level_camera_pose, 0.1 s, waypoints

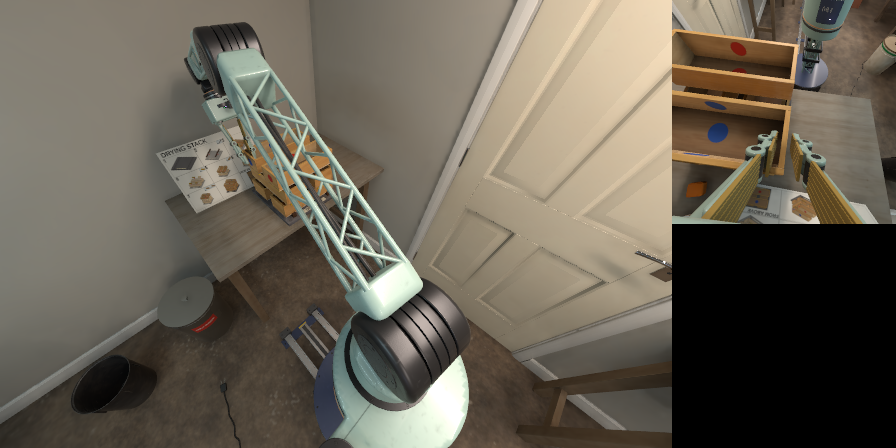R -387 563 869, 31 90 -29, -72 2 -70, 26. Base. Camera 811, 0 76 65, 100 0 0
R403641467531590471428502430026 B500500500

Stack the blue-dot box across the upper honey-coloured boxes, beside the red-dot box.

R401631470532590471428503430026 B499500500
